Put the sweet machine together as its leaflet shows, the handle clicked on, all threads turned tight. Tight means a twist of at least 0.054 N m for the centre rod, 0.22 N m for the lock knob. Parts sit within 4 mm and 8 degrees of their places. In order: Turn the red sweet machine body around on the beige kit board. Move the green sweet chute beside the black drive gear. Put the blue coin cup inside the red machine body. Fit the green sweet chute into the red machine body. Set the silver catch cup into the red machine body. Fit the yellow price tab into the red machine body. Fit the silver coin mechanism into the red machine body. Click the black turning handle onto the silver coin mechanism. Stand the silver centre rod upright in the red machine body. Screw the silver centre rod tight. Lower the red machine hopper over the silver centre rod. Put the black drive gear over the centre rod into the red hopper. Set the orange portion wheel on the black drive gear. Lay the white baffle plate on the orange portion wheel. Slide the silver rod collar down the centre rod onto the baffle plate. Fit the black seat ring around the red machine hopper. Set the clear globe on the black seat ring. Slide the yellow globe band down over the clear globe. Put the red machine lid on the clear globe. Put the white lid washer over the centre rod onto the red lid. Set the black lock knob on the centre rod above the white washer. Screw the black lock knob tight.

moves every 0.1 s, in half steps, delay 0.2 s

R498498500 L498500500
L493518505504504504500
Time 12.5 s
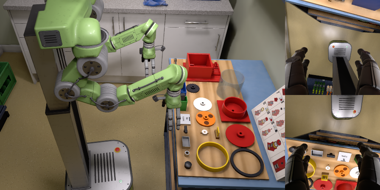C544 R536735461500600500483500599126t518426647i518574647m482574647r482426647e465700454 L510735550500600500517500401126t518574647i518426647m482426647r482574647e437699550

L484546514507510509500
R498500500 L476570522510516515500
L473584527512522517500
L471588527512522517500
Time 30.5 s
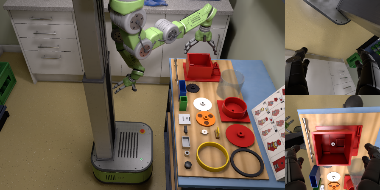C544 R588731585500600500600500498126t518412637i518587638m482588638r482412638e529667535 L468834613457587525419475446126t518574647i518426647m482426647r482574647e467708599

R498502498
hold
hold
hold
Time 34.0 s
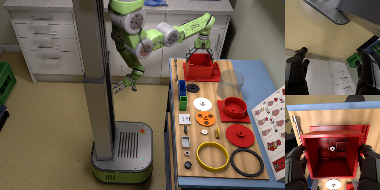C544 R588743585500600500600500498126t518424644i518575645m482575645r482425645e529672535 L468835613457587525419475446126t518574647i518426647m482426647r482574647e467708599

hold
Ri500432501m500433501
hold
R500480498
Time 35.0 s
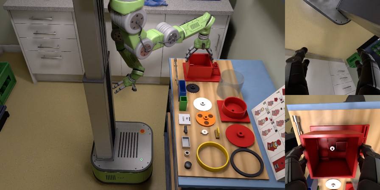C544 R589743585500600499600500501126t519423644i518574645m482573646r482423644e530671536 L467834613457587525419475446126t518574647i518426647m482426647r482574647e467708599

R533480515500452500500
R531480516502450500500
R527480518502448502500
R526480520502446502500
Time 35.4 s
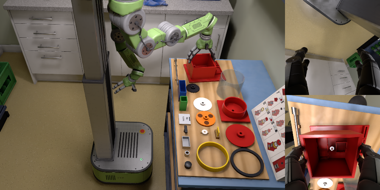C544 R593743584501600499598499522126t519422644i518573646m482572646r482422644e533671537 L468834613457587525419475446126t518574647i518426647m482426647r482574647e467708599

R522480520500444500500
R516480523500444500500
R510480525500440502500
R506480522500440502500
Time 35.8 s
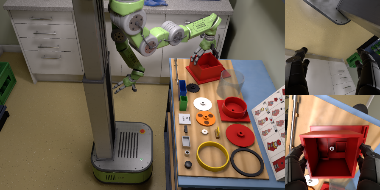C544 R598743584501600499589500546126t519422644i518573646m482572646r482422644e537670538 L468834613457587525419475446126t518574647i518426647m482426647r482574647e467708599

R498480522500440502500
R494480521500440500500
R491480519500440500500
R493480515500440502500
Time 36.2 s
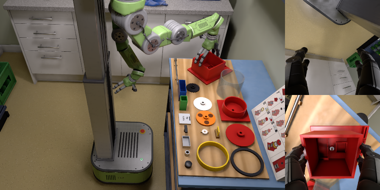C544 R600743585501600500575500566126t519423644i518573646m482573646r482423644e538670539 L468834613456587525419475446126t518574647i518426647m482426647r482574647e467708599

R493480513500438500500
R495480510500440500500
R493480511498440500500
R495480510500440500500
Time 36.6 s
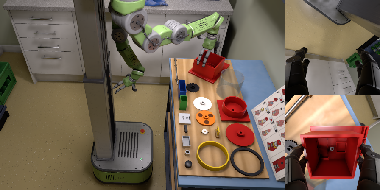C544 R600743587500600500551500586126t519423644i518574646m482573646r482423644e539670540 L468834613457587525419475446126t518574647i518426647m482426647r482574647e467708599

R493480509500442500500
R490480507498444500500
R494480506498444500500
R496480502500454500500
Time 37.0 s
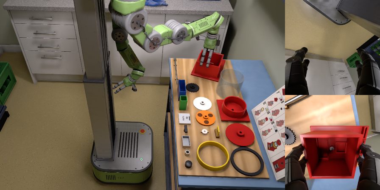C544 R601743588500600500529500596126t519423644i518574646m482573646r482423644e539670540 L468835613457587525419475446126t518574647i518426647m482426647r482574647e467708599

R498480498500464500500
R496480496
hold
R496480498
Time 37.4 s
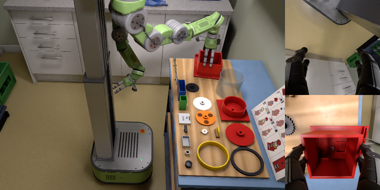C544 R601743588500600500512500599126t519423644i518574646m482573646r482423644e540670540 L468835613457587524419475446126t518574647i518426647m482426647r482574647e467708599

hold
R496482500
R496488500
R496494500
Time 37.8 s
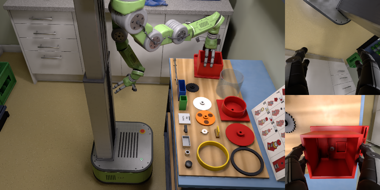C544 R601743588500600500508500600126t519423644i518573646m482573646r482423644e540671540 L468835613457587525419475446126t518574647i518426647m482426647r482574647e467708599

R496498500
R496500500t500532507i500449504m500450504r500552506
R496502500t500511504i500483505m500483505r500517506
Rt500499500i500501500m500500501r500499500
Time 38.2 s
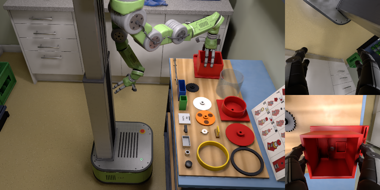C544 R601743587500600500506500600126t519423644i518573646m482573646r482423644e540670540 L468835613457587525419475446126t518574647i518426647m482426647r482574647e467708599

R496502500498496500500t500499500m500501500
Rt500499500i500502500m500501500r500500499
Rt500499501i500501500m500501500r500500499
Rt500496499i500505498m500505498r500497497
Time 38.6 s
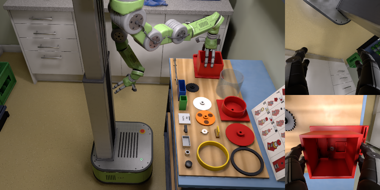C544 R601743588500600500504500600126t519419643i518576645m482575645r482418642e540670541 L468835613457587525419475446126t518574647i518426647m482426647r482574647e467708599

Rt500492495i500509495m500511494r500488492
Rt500491492i500511493m500512492r500483488
Rt500496495m500509494r500488492
Rt500500499m500504497r500497498
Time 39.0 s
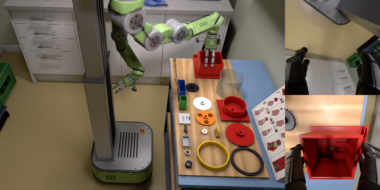C544 R601744588500600500503500600126t519412639i518584641m482584641r482409636e540670541 L468835613457587525419475446126t518574647i518426647m482426647r482574647e467708599

Rr500501501
Rr500503502
Rr500504503
Rr500505504
Rr500504503
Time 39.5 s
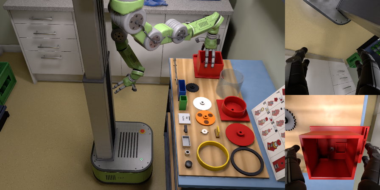C544 R601744588500600500503500600126t519411637i518588638m482588638r482408635e540670541 L468835613457587525419475446126t518574647i518426647m482426647r482574647e467708599

hold
Rt500503502i500496502m500496502r500504502
Rt500509506i500490506m500491506r500509506
Rt500512508i500487508m500488508r500513508
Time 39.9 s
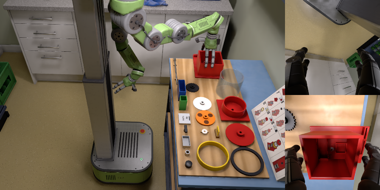C544 R601744588500600500503500600126t519412638i518588638m482587638r482412638e540670541 L468835613457587525419475446126t518574647i518426647m482426647r482574647e467708599

Rt500512507i500489507m500489507r500512507
Rt500507503i500489504m500487504r500501500
R498498500t500496497i500501500m500489502r500499499
Rt500512504i500477507m500476507r500525508
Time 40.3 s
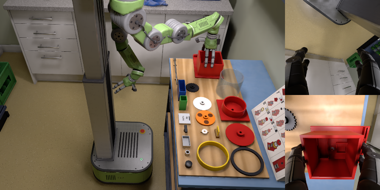C544 R601743587500600499503501600126t519421644i518577645m482576645r482419643e540670541 L468834613457587525419475446126t518574647i518426647m482426647r482574647e467708599

Rt500531508i500452507m500454507r500553510
Rt500547508i500432501m500434501r500574504
R498494498t500546507m500434500r500573503
R498488498
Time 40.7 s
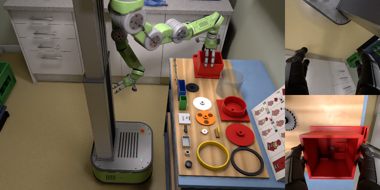C544 R601743588500600499503501600126t519422644i518573646m482572646r482421643e540670541 L468835613457587525419475446126t518574647i518426647m482426647r482574647e467708599

R498482498m500433499r500571502
R498480500
R498478500
hold
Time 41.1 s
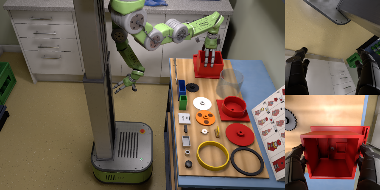C544 R601743588499600498503502600126t519422644i518573646m482572646r482422644e540670541 L468835613456587524419475446126t518574647i518426647m482426647r482574647e467708599

Rt500544506i500432499m500431498r500570502
hold
R498478498
R494478494502496498500
R491478489502490498500
R493478486504480498500
